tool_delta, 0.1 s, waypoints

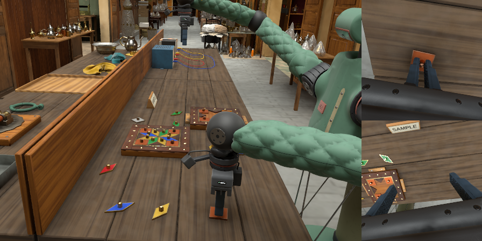R 20 186 1620, 0 100 0, -6 0 100, 110. L 111 480 675, 0 100 1, 15 -1 99, 11. Base. Camera 1318, 1 35 94, 100 -3 0

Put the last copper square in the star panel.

R500501500500500500500 L501504477500500500489 B500499500
